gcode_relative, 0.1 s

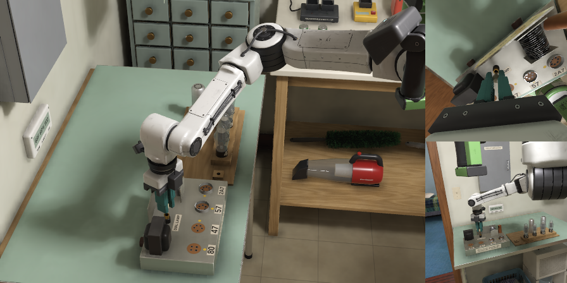R 922 -17 108, 0 0 -100, -67 -74 0, 14. Base. Camera 943 1233 1270, -9 -79 -61, -99 12 -1

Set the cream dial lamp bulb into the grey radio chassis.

G91 G1 X0.1 Y0.0 Z-2.3 A0.0 B0.0 C0.0 S11.5
